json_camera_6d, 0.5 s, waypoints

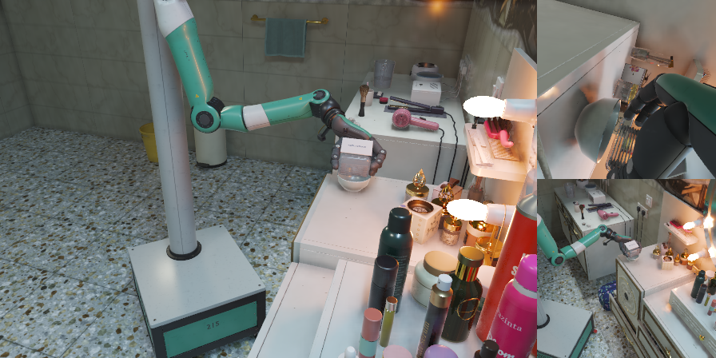R 238 -36 1150, -22 74 -64, 97 12 -20, 79, tips 22 8 153, 30 108 154, 6 109 154. Camera 577, 0 -88 -47
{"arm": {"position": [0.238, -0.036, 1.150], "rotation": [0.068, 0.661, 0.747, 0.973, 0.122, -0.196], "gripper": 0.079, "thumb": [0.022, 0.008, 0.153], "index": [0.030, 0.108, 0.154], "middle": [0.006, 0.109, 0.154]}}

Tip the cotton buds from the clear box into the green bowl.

{"arm": {"position": [0.238, -0.036, 1.153], "rotation": [0.035, 0.763, 0.646, 0.974, 0.118, -0.191], "gripper": 0.065, "thumb": [0.022, 0.021, 0.153], "index": [0.030, 0.098, 0.154], "middle": [0.006, 0.104, 0.154]}}
